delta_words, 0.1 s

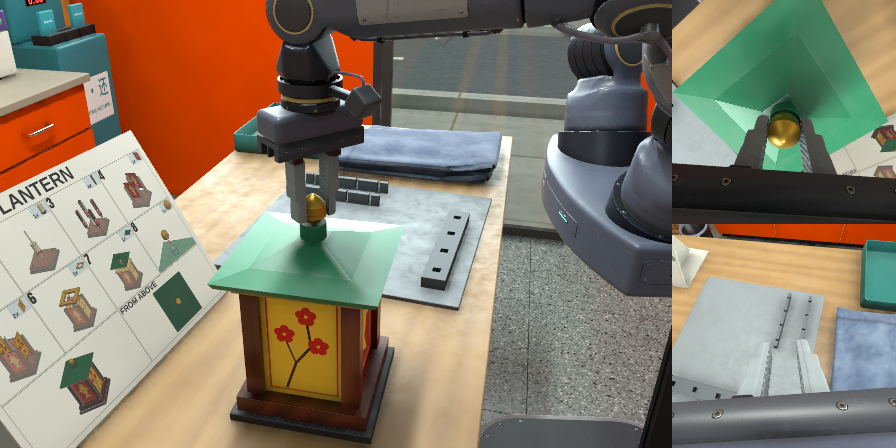R 202 235 1264, -71 71 2, 2 0 100, 24. L -29 318 679, 0 100 0, -83 0 -56, 29. Base. Camera 582, 0 45 89, 100 1 0

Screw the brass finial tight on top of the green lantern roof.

R right 0 L right 0 cw 22 close 11 B500500500
